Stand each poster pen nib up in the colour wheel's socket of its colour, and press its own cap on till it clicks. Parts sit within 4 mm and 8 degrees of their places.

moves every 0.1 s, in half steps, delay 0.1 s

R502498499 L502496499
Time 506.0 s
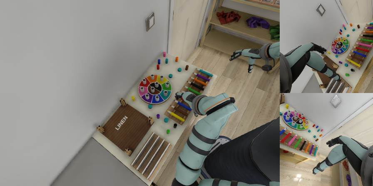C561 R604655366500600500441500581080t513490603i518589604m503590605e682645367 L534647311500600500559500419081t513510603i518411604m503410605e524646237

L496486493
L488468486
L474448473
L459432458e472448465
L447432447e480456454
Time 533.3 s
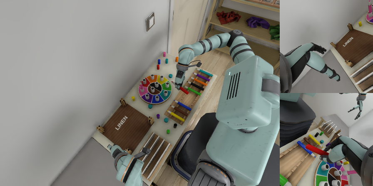C561 R534694364502600494448496414004t513527604i513551605m506537554e611659413 L464669267500600499581500442081t513510603i518411604m503410605e492644182

R446442531518496533500m500501499
R442448536518496533500
R438456538518496533500
R435464539519494535500
R431472541519494535500
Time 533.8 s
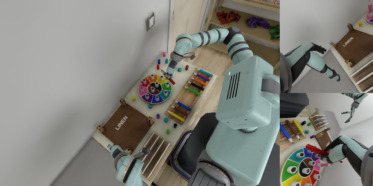C561 R518682374474596509453495412005t513527604i513551605m506537553e606655414 L464669267500600500581500442081t513510603i518411604m503410605e492644182

R430480540518496533500
R430490542518496533500
R428502543519496535500
R430518542519496535500
R435534539519496535500
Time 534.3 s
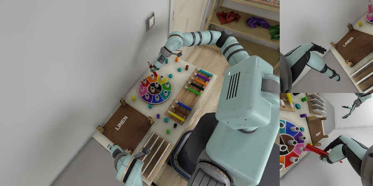C561 R494680387441578523460496408005t513527604i513551605m506537553e597661413 L464669267500600500581500442081t513510603i518411604m503410605e492644182

R445554532519496535500
R459570524516496534500
R476580515517496532500
R490580507514498526500
R497564504509498518500
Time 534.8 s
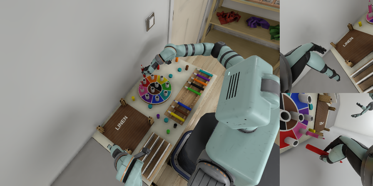C561 R483696393422555529464499407005t513527604i513551605m506537553e596675409 L463669267500600500581500442081t513510603i518411604m503410605e492644182

R502544499506498511500
R504522498
hold
hold
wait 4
R502498499
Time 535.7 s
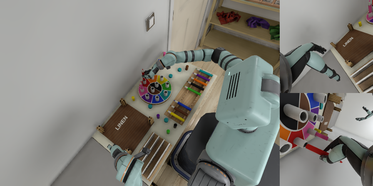C561 R483704394418549530465500406005t513527604i513551605m506537553e598684406 L464669267500600500581500442081t513510603i518411604m503410605e492644182

R500500500498500496500
R500502500
R502506499
R502508499
R502508499
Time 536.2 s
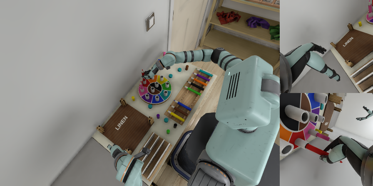C561 R483706394419550530465500406005t513527604i513551605m506537553e598684405 L464669267500600500581500442081t513510603i518411604m503410605e492644182

R504508498
R504508498
R502508499
R502508499
R502508499
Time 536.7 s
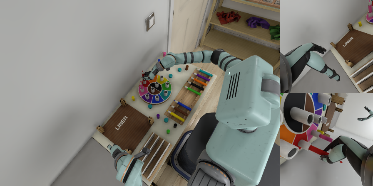C561 R483709393419550530465500406005t513527604i513551605m506537553e598686405 L464669267500600500581500442081t513510603i518411604m503410605e492644182

R502508499
R503508501
R503508501
R502506499
R502506499
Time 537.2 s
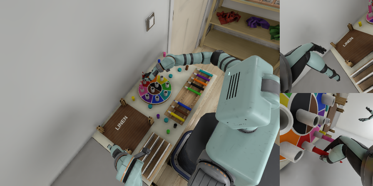C561 R483712394419550530465500406005t513527604i513551605m506537553e598687404 L464669267500600500581500442081t513510603i518411604m503410605e492644182

R502508499
R504508498
R504504498t502512497i501490497
R502500499
hold
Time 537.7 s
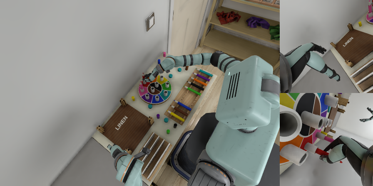C561 R483714393419550530465500406004t513527604i513551605m506537553e598688403 L464669267500600500581500442081t513510603i518411604m503410605e492644182

hold
Rt501508498i501492498
R502494499t500503499i500497499
Rt500499500i500501500
R504496498t500499500i500501500
R514494497t500498500i500502500
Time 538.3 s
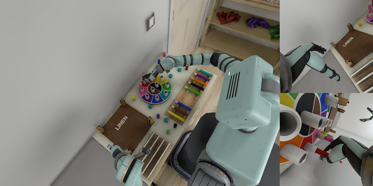C561 R483714393419550530465500406007t513526605i513553606m506537553e598688403 L464669267500600500581500442081t513510603i518411604m503410605e492644182

R529492496497500499500t500498500i500502500
R547492495494502494500t500494500i500505500m500500501
R562490496492502486500t500491500i500509500m500499505
R572490498488504477500
R577490500484504470500m499500505
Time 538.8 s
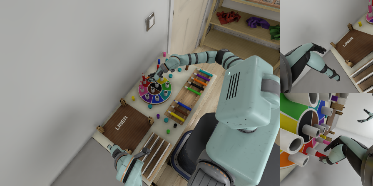C561 R494713393424558529463498407017t512519605i513560606m506537556e609683407 L464669267500600500581500442081t513510603i518411604m503410605e492644182

R578492501482504467500m499500505
R577492504481504465500
R578492506481504465500m500500503
R577494504481504465500
R575494505481504465500
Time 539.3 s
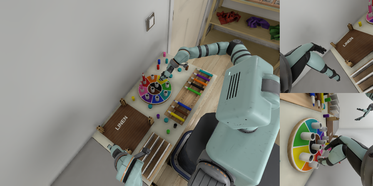C561 R514712393444580521459495409021t512516605i513563606m505536561e619673410 L464669267500600500581500442081t513510603i518411604m503410605e492644182

R576496507481506465500
R578498506481506465500
R577498509480504467500
R577498509480504467500
R577498509481504465500
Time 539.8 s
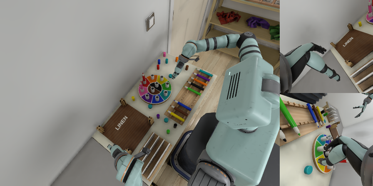C561 R538713395477597506452494413021t512516605i513563606m505537562e630660410 L464669267500600500581500442081t513510603i518411604m503410605e492644182

R575500509481504465500
R574504508481504465500
R577506509481504465500
R577506509481506465500
R577510509481506465500
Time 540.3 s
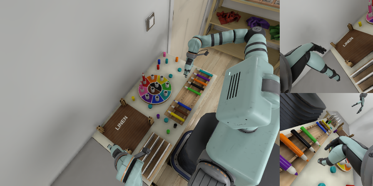C561 R560714397509599489446496416021t512516605i513563606m505537562e635652409 L464669267500600500581500442081t513510603i518411604m503410605e492644182

R574512508482504467500
R568516509482504467500
R559520509483504468500
R541522505489502479500
R523520501496500488500
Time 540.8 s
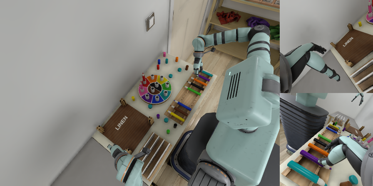C561 R579719399536589473442499419021t512516605i513563606m505537562e636652408 L464669267500600500581500442081t513510603i518411604m503410605e492644182

R511510499
R504500498499500498500
hold
hold
hold
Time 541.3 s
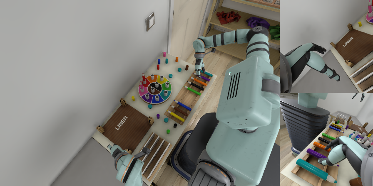C561 R581721399540587471442500419021t512516605i513563606m505537562e636653408 L464669267500600499581500442081t513510603i518411604m503410605e492644182

R500518500t500506500i500494500
R500534500501502502500
R500526500t500506500i500494500
R502510499t500505500i500494500
Rt500505500i500494500
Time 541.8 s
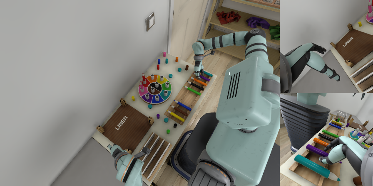C561 R581727400539587471441500419012t513522605i513557606m505537562e635657408 L464669267500600499581500442081t513510603i518411604m503410605e492644182

Rt500504500i500494500
Rt500505500i500493500
Rt500502500i500496500
Rt500506498i501494498
Rt501511497i502490496m500500497
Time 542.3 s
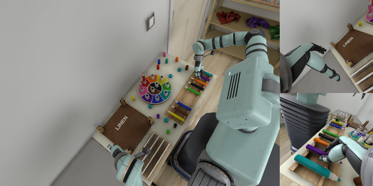C561 R581727399539588471441500419006t513525605i513551606m505537562e635657408 L464669267500600499581500442081t513510603i518411604m503410605e492644182

R502494499t501514495i502487494
R500490500i502487495
R496480497t501514495i502487495m500500497
R493466495502500504500i502487496
R480452488507498512500m500500497
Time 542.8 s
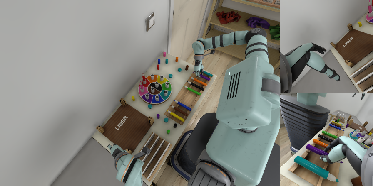C561 R579723399538588472441500419004t513527604i513551605m505537558e636655408 L464669267500600499581500442081t513510603i518411604m503410605e492644182

R465444480510496519500
R451446472514496526500i502486495m500500497
R440452469517496532500
R436458469518496533500
R434464465518496533500t502513496m500501498
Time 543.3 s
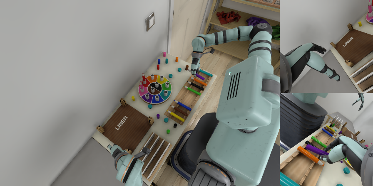C561 R566711393518597485445497417004t512527604i513551606m505537555e637648408 L464669267500600499581500442081t513510603i518411604m503410605e492644182

R431470464518496533500
R429472465516494534500
R429476465517494536500
R429480465519496535500
R427482466519496535500
